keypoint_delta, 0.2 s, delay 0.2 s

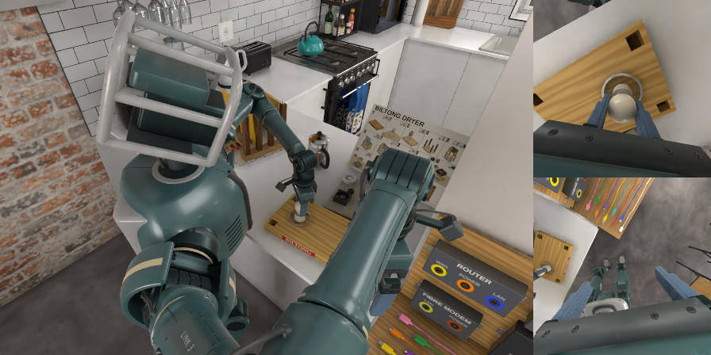R 162 461 296, 0 100 0, 4 0 -100, 110. L 118 814 788, 0 100 0, -20 0 98, 41. Base. Camera 899, 0 65 76, 100 0 0

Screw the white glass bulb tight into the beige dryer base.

R500500500 L499500501550500484453501516 B500500500
